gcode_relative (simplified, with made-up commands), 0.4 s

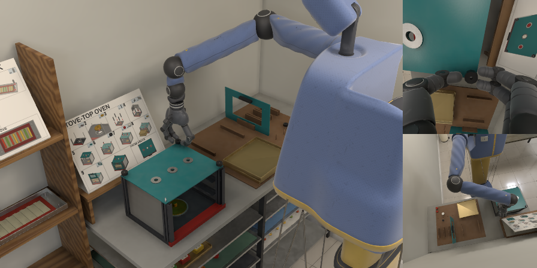R 781 2 224, 0 0 -100, 100 8 0, 28, tips 0 -27 158, 15 24 160, -15 25 160. Base. Camera -581 1253 1440, 59 -60 -54, -72 -69 -2

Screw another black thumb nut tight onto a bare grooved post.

G91 G1 X0.3 Y-0.1 Z1.4 A0.1 B0.1 C6.0 S27.8
M100 (middle) 0.0 -1.0 0.0
